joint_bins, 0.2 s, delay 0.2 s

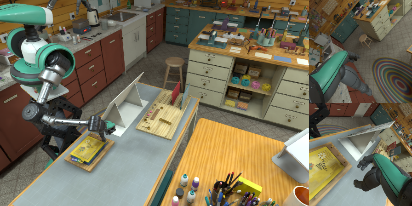R joints -53 15 80 103 94 -96 -89, 18 -563 144, 1 -3 -100, 85 52 -1, 38, tips 15 20 125, 24 74 126, 7 74 126, -10 40 66, -22 39 60. L joints 102 42 -50 88 69 -109 35, 506 227 584, 0 0 -100, -100 0 0, 96, tips 15 12 123, 21 -106 124, 4 -106 125, -13 -107 122, -28 -104 102. Torso joints 350. Base. Camera -394 -1257 977, 60 51 -61, 65 -76 1

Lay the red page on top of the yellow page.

134 154 127 115 140 123 168 63 128 130 128 128 126 128 128 126 128 128 128 128 128 128 128 128 129 128 128 128 128 128 255 128 128 128 128 128 128 128 128 128 128 128 128 128 128 128 128 128 128 128
